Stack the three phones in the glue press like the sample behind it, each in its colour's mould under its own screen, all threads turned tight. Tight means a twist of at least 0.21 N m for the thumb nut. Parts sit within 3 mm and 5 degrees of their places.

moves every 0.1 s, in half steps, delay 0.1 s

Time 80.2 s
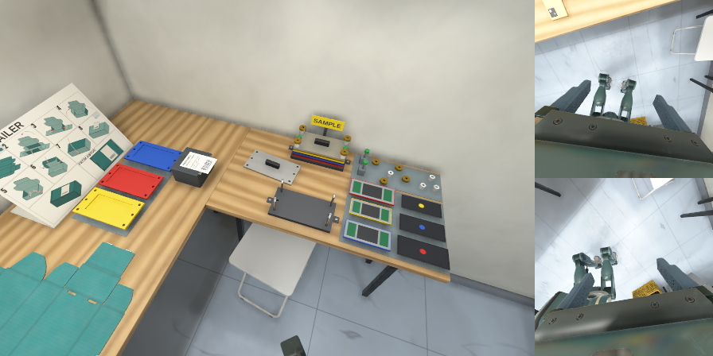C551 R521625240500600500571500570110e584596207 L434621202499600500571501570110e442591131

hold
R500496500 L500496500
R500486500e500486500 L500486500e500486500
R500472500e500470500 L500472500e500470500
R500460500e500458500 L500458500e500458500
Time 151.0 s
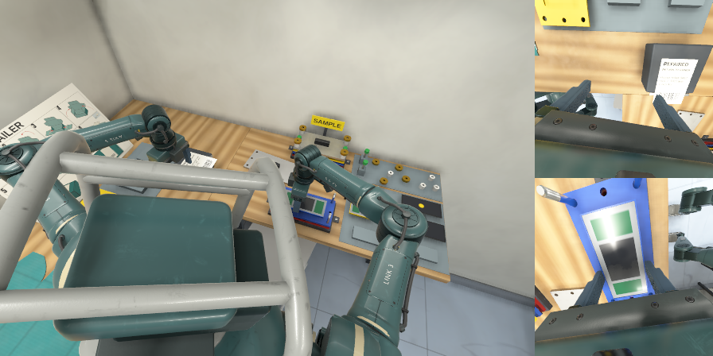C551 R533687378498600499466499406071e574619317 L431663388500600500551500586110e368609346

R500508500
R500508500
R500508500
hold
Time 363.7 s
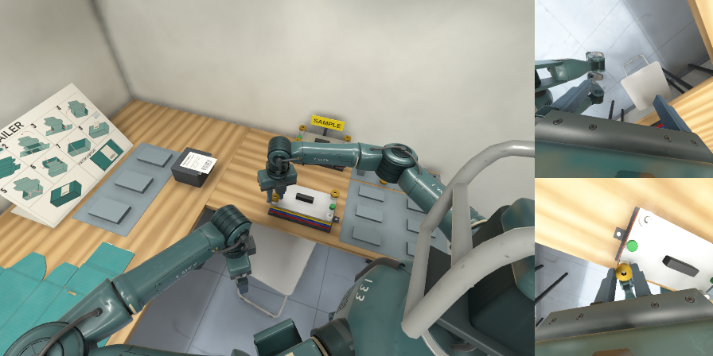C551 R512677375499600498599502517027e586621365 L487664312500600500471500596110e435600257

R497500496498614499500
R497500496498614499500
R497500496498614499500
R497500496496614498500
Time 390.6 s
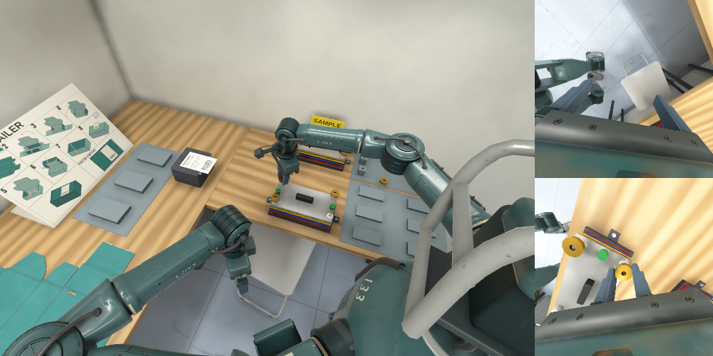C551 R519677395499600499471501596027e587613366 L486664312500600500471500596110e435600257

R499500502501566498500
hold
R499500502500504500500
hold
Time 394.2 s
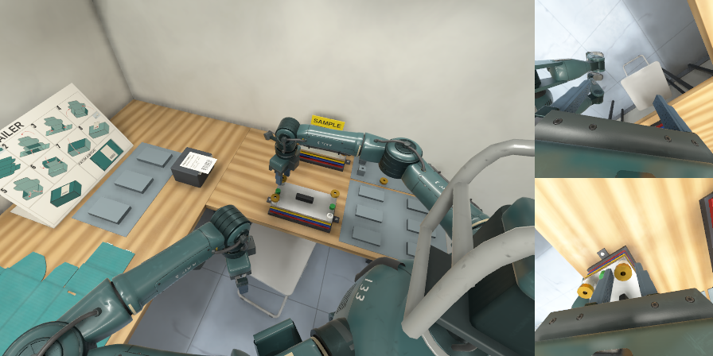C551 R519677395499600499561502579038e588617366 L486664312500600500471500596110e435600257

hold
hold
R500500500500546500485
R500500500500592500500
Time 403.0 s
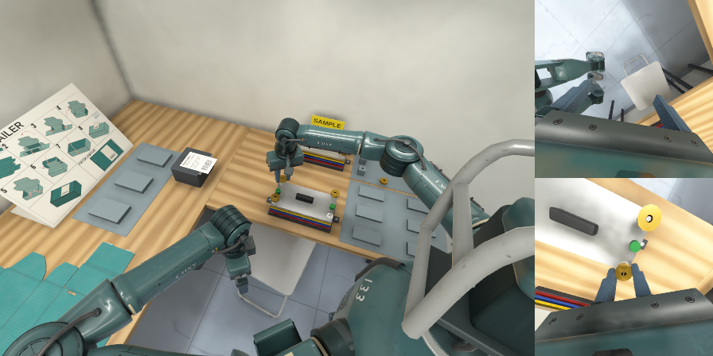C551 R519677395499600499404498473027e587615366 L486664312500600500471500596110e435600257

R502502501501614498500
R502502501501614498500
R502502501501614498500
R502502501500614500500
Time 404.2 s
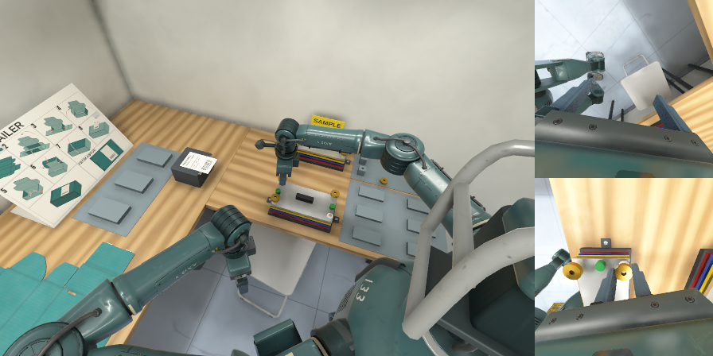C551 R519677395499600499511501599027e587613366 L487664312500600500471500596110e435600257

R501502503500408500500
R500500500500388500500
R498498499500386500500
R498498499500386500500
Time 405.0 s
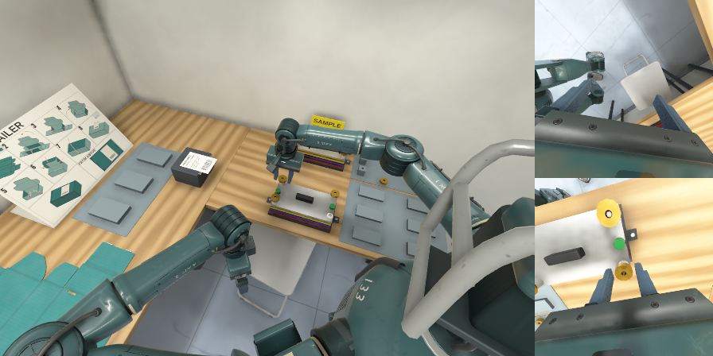C551 R519677395499600499403499523038e587615366 L486664312500600500471500596110e435600257

R500500500498386499500
R500500500498388499500
R500500500500388500500
R500500500500386500500
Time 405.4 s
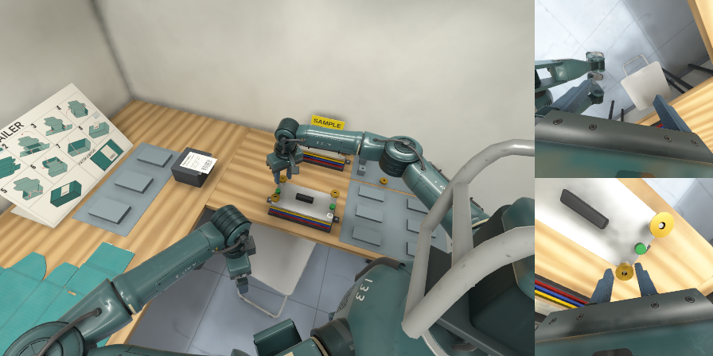C551 R519677395500600499416499445038e587616366 L486664312500600500471500596110e435600257

R500500500500386500500
R500502500500386500500
R500500500500386500500
R500500500498386499500
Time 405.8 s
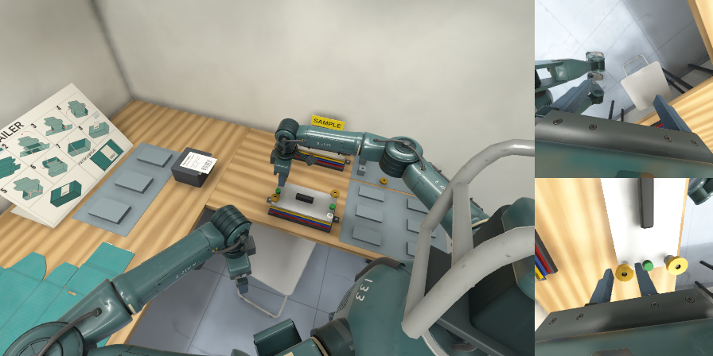C551 R519678395499600499484499401038e587616366 L486664312500600500471500596110e435600257

R500500500498386499500
R500500500500386500500
R500500500500388500500
R500500500500388500500
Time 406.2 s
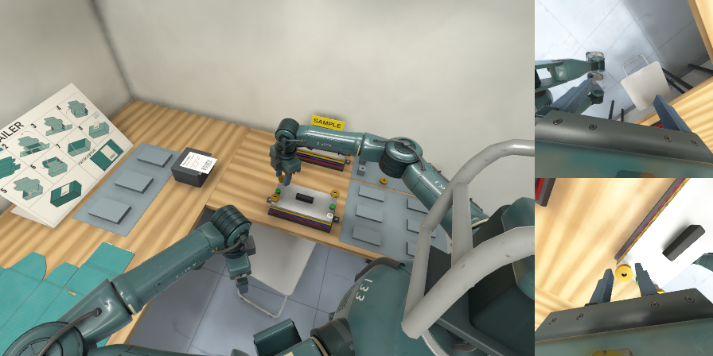C551 R519678395499600499553500415038e587617366 L486664312500600500471500596110e435600257

R500500500498386499500
R500500500498386499500
R498500499500386500500
R500500500500386500500
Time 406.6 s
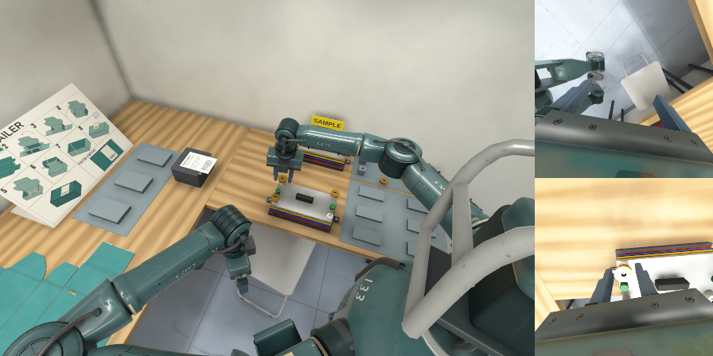C551 R519677395499600499598500480038e587617366 L486664312500600500471500596110e435600257

R500500500500386500500
R500500500500386500500
R500500500500394500500
R500500500500432500500
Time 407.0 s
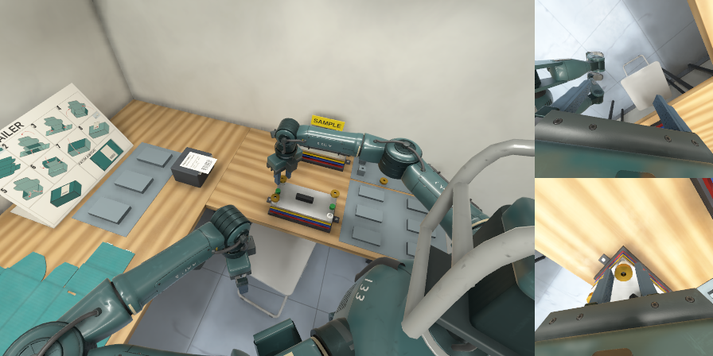C551 R519677395499600499581502559038e588618366 L486664312500600500471500596110e435600257

hold
hold
hold
R500500500501546498482
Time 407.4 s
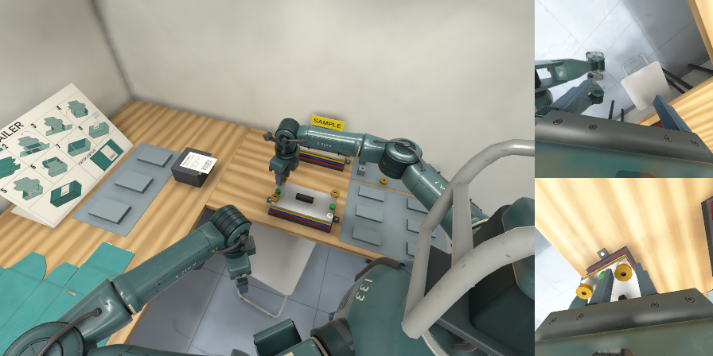C551 R519677395499600499560502580038e588618366 L486664312500600500471500596110e435600257

R500500500500592500500
R500500500500612500500
R502500501500612500500
R502500501500614500500
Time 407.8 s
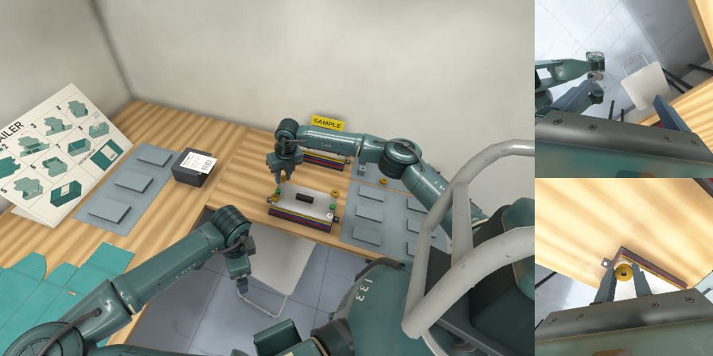C551 R519678395499600499592501540028e587618366 L486664312500600500471500596110e435600257

R502500501500614500500
R502500501500614500500
R502500501502614501500
R502500501502614501500
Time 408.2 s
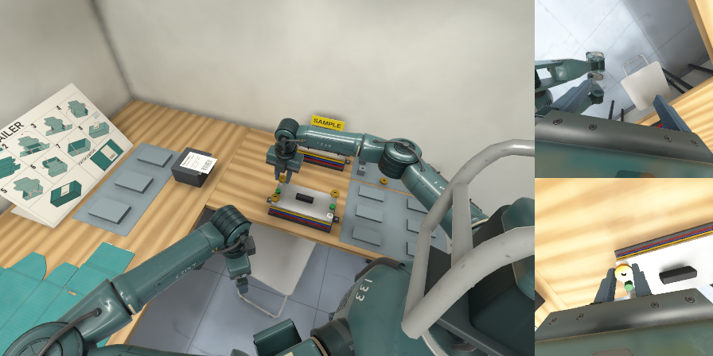C551 R519678395499600498587500451028e587618366 L486664312500600500471500596110e435600257

R502500501500614500500e499492502
R502500501500614500500
R502500501500614500500
R501500503500614500500
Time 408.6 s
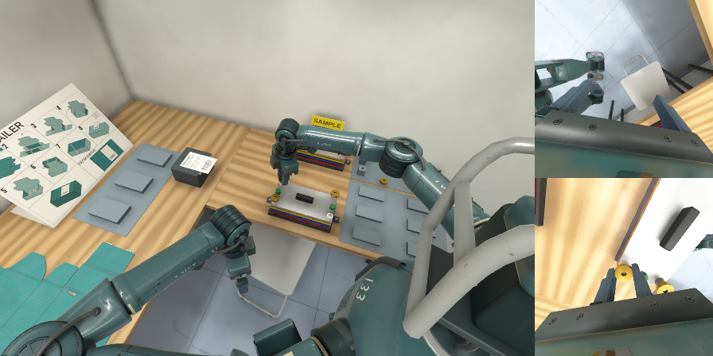C551 R519678395499600498524499403028e587617366 L486664312500600500471500596110e435600257

R501500503501614498500
R501500503501614498500
R501500503502614501500
R501500503502614501500
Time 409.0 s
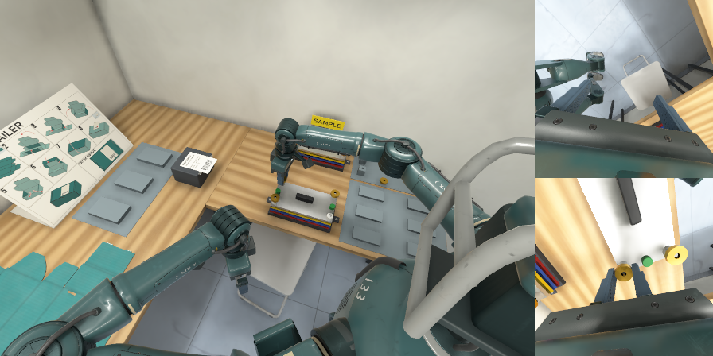C551 R519678395499600498445498416028e587616366 L486664312500600500471500596110e435600257

R501500503503614499490
R501500503501614498500
R501502503500614500500
R501502503503614499500e499488497
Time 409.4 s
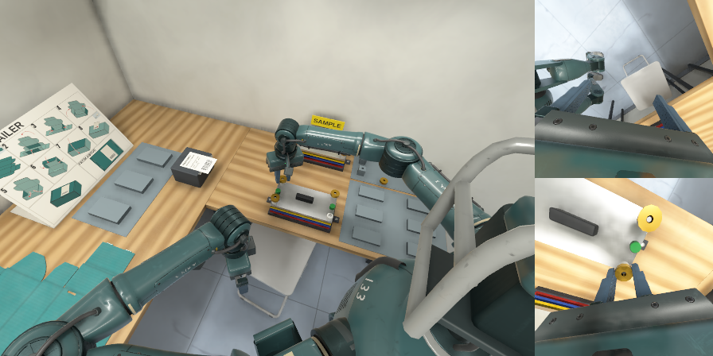C551 R519678395499600498401499483028e587616366 L486664312500600500471500596110e435600257

R501502503503614499500
R501502503500614500500
R501502503500614500500
R501502503500614500500
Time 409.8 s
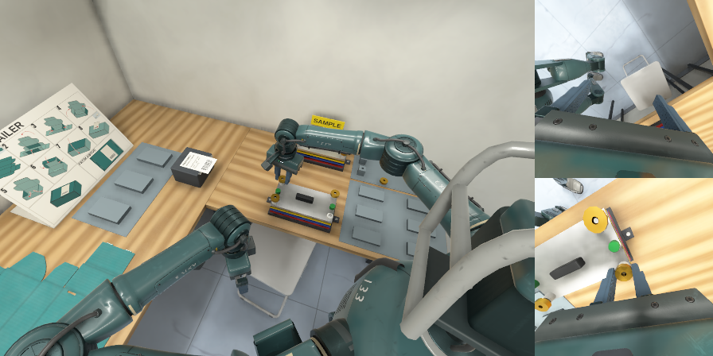C551 R519678395499600499421500561028e587615366 L486664312500600500471500596110e435601257

R501502503500614500500
R501502503502614501500
R502502501502608501500
R502502501500570500500
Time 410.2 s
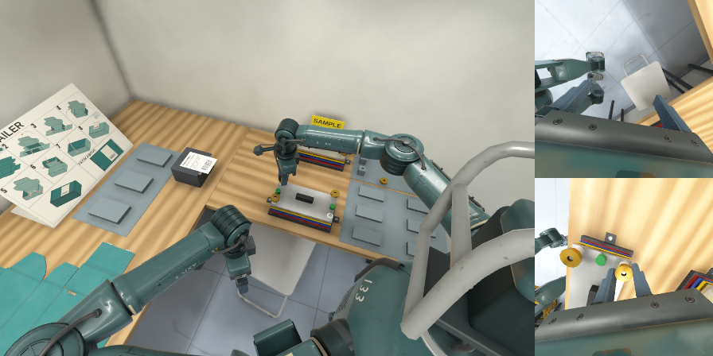C551 R519678395499600499490501600028e587614366 L486664312500600500471500596110e435601257

hold
R502502501501504498500
hold
hold
R502500501500454500510
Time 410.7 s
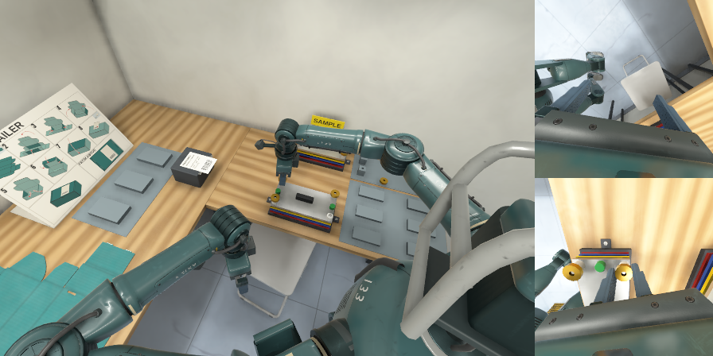C551 R519678395499600499511501599028e587613366 L486664312500600500471500596110e435601257

R502500501500408500500
R500500500500388500500
R498500499501386498500
R498500499501386498500
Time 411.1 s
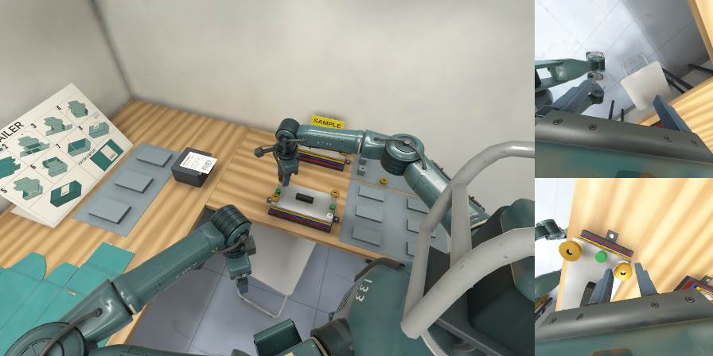C551 R519678395499600498470501595038e587614366 L487664312500600500471500596110e435601257

R500500500500386500500
R499500502500386500500
R499500502500386500500
R498500499500386500500
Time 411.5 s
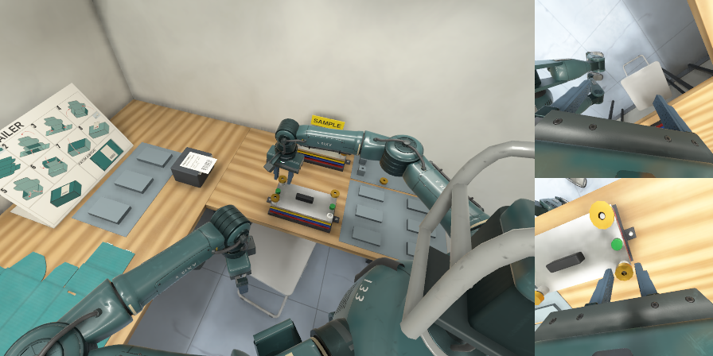C551 R519678395499600499406500533038e587615366 L487664312500600500471500596110e435601257

R500500500498388499500
R500500500498386499500
R500500500500386500500
R500500500500386500500
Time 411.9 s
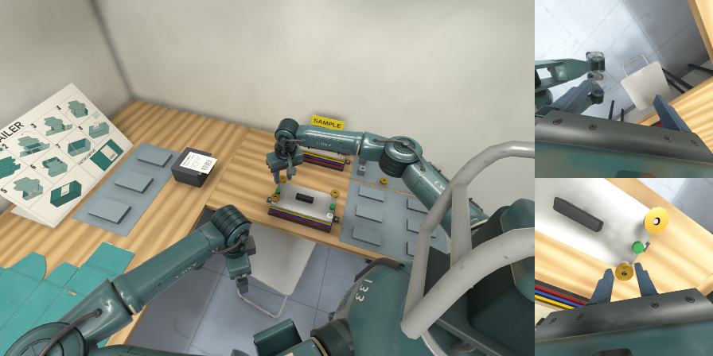C551 R519678395500600498411499454038e587616366 L486664312500600500471500596110e435601257

R500500500500388500500
R500500500500386500500
R500500500500386500500
R500500500500386500500
